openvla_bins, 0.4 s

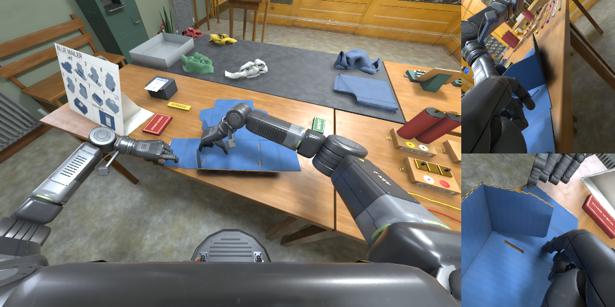R -77 -9 660, 0 57 82, -99 -8 6, 74, tips 15 -13 122, 15 106 123, 6 44 74, -10 40 66, -21 39 60. L -242 38 616, 39 43 82, -92 15 36, 40, tips 16 -8 113, 15 -82 113, 6 -44 74, -10 -40 66, -21 -39 60. Base. Head 0 53. Camera 548, 0 -57 -82

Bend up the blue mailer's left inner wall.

128 128 128 128 128 128 155 128 128 128 128 128 128 128 128 128 128 128 128 128 128 128 136 115 108 128 142 122 63 128 127 127 128 128 128 128 128 128 128 128 128 128 128 128 128 128 128 128 128
